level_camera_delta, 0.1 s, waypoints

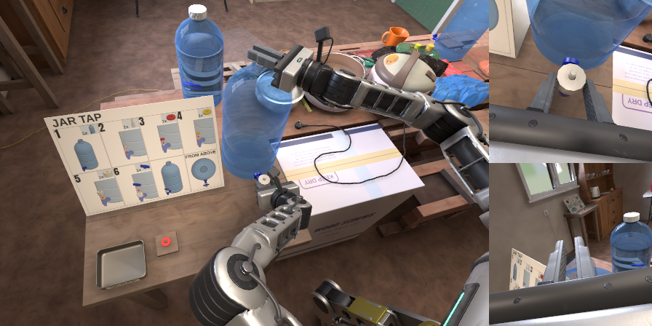R 53 344 546, -85 1 52, 52 0 85, 14. L 118 679 391, -23 64 73, 96 0 29, 38. Base. Camera 759, 7 82 56, 100 -8 0

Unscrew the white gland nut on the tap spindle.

R496519503499500499501 L499499503500500500506 B500500500
